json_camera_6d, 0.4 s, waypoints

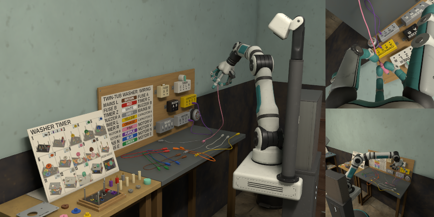R 325 -157 2446, -47 73 50, -67 -66 33, 19, tips 0 -17 133, 112 -36 130, 11 14 133, -11 14 133, -113 -37 129. Base. Camera 721, 0 -97 -22
{"arm": {"position": [0.325, -0.157, 2.446], "rotation": [-0.567, 0.179, -0.804, -0.674, -0.663, 0.328], "gripper": 0.019, "thumb": [0.000, -0.017, 0.133], "index": [0.112, -0.036, 0.130], "middle": [0.011, 0.014, 0.133], "ring": [-0.011, 0.014, 0.133], "little": [-0.113, -0.037, 0.129]}, "base": [0.000, 0.000, 0.000]}

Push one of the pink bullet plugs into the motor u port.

{"arm": {"position": [0.303, -0.076, 2.450], "rotation": [-0.573, 0.179, -0.800, -0.704, -0.607, 0.369], "gripper": 0.017, "thumb": [0.000, -0.017, 0.133], "index": [0.114, -0.037, 0.128], "middle": [-0.013, 0.011, 0.119], "ring": [0.011, 0.011, 0.122], "little": [-0.112, -0.037, 0.129]}, "base": [0.000, 0.000, 0.000]}
